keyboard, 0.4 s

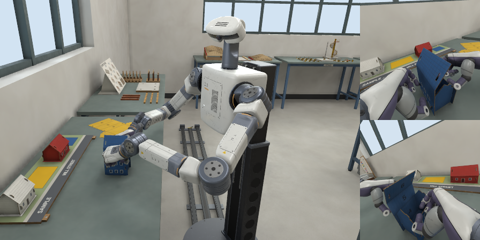R -261 598 1113, 9 60 -79, -97 -13 -21, 7, tips 18 31 102, 18 61 108, 6 43 74, -10 40 66, -21 39 60. L -261 595 1038, -4 87 50, 98 12 -14, 19, tips 18 -23 107, 17 -70 108, 6 -43 74, -10 -40 66, -21 -39 60. Base. Camera 673, 1 36 93, 100 -2 0

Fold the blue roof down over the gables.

R> z6 L> d7 r52 w12 k4 e12 j9
